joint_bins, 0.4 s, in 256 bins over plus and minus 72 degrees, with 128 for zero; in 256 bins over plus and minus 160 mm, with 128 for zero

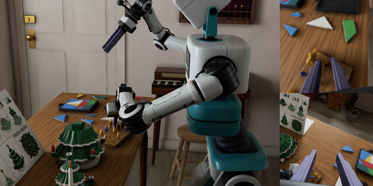R joints 88 56 -44 118 -100 101 41, 493 -239 393, 62 16 -77, 25 -97 0, 52. L joints 61 4 -84 86 -124 53 8, 437 -206 38, 17 -60 -78, -96 -28 0, 26. Torso joints 316. Base. Camera 244 1419 689, 6 -96 -29, -100 -6 1

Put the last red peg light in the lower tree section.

128 128 128 128 128 128 128 103 128 128 128 128 127 128 130 0 128 128 128 128
